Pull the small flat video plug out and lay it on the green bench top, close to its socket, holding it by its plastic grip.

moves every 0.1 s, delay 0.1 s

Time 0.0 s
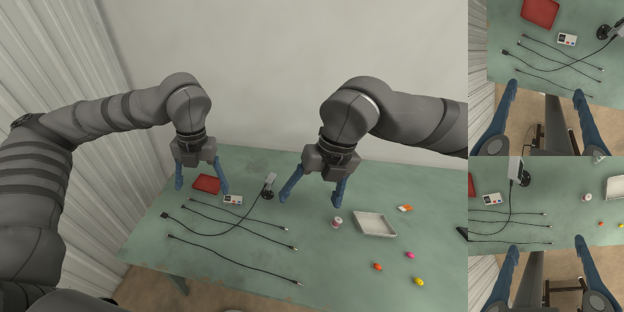C538 R552589315500600500599500488124e628534281 L479590326500600500599500488124e397544326

hold
R498502503500501500500
R496505509500503500484
R491510519500506500500
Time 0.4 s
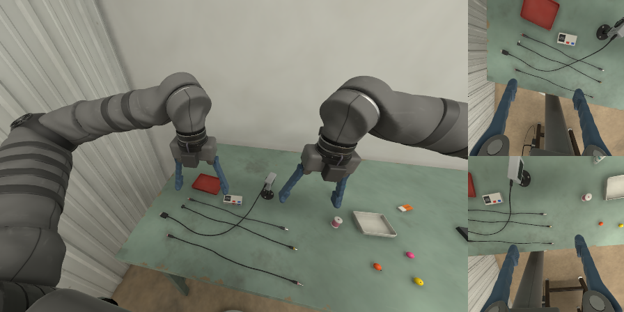C538 R552589315500600500599500488124e628534281 L479590326500600500599500488124e397544326

R487515530500509500470
R482520541500512500500
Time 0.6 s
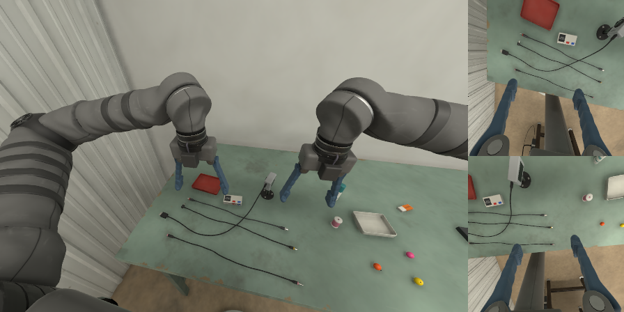C538 R551590317500600500599500486108e626535282 L479590326500600500599500488124e397544326

R479524549500514500460
R477528553500516500471
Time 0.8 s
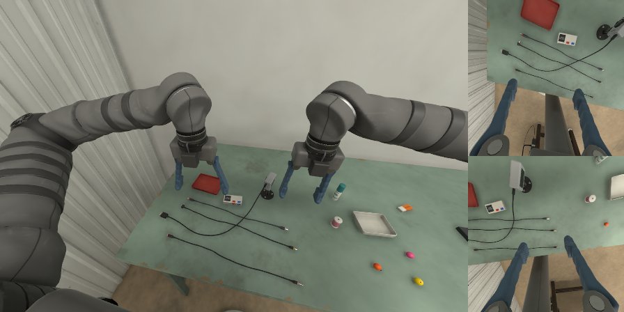C538 R549593323500600500598500480079e623537286 L479590326500600500599500488124e397544326

R476530555501517500465
R476533554501517500500
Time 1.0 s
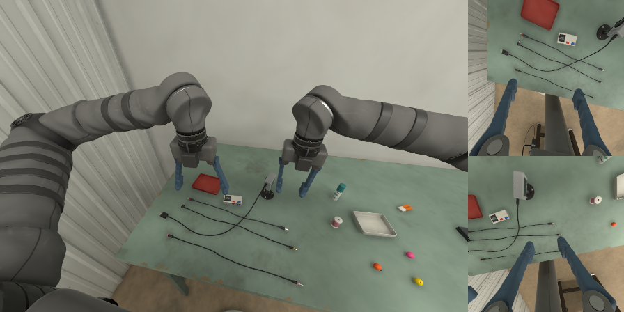C538 R545597331500600499596500472050e617539291 L479590326500600500599500488124e397544326

R477536552502517500500
R479538548502516500500e465528523
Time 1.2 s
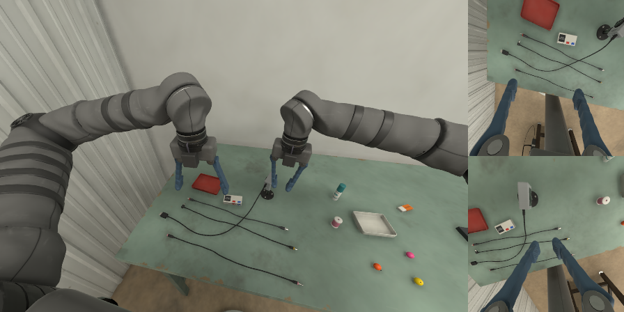C538 R541602340500600499593500462028e611542296 L479590326500600500599500488124e397544326

R482539542502514500500
R486535532501511500500
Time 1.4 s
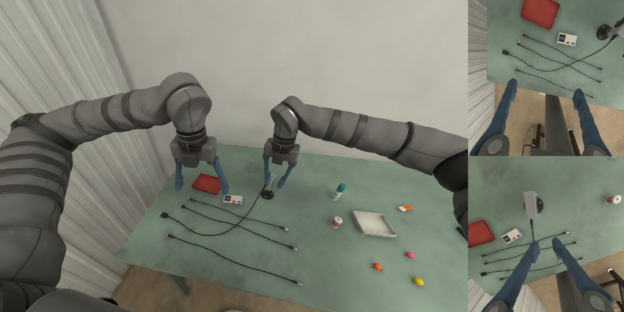C538 R537608348500600499589499454028e605545300 L479590326500600500599500488124e397544326

R490529522
R495519513
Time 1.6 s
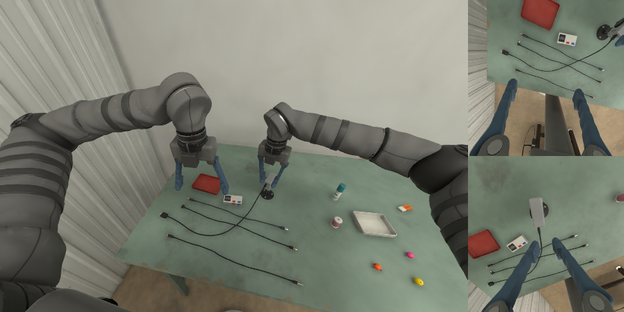C538 R535615354500600499585499448028e600550303 L479590326500600500599500488124e397544326

R498510506
hold
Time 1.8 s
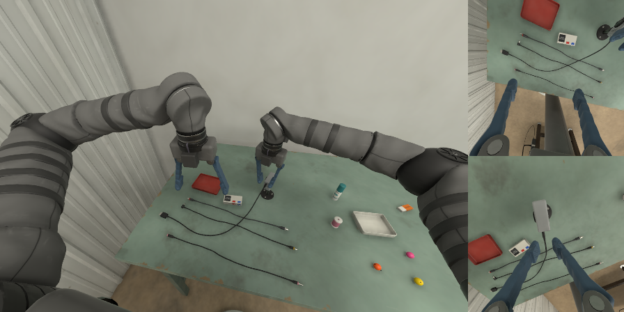C538 R534619357500600499584499446028e598552304 L479590326500600500599500488124e397544326

hold
hold
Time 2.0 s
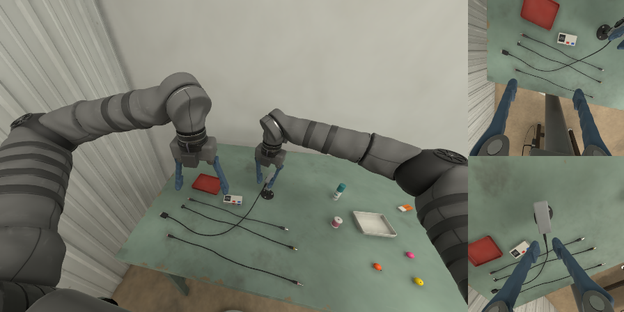C538 R533619357500600499584500445028e597553304 L479590326500600500599500488124e397544326

R500501500501500500497
R500505501
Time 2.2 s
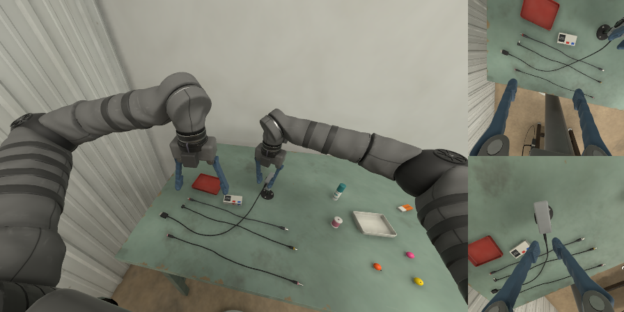C538 R533619358500600500584500445028e598553304 L479590326500600500599500488124e397544326

R500509501500500500493
R501514502
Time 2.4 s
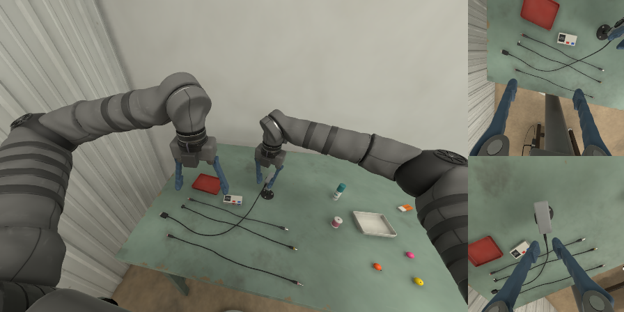C538 R533620358500600500584500445028e598553304 L479590326500600500599500488124e397544326

R501517502500500500491
R501517501
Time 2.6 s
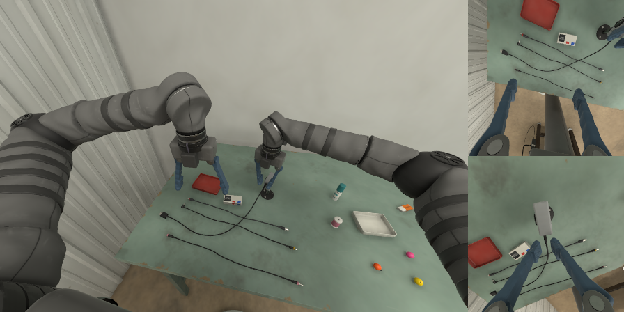C538 R534622358500600500584500445019e598554304 L479590326500600500599500488124e397544326

R501515501
R500510501
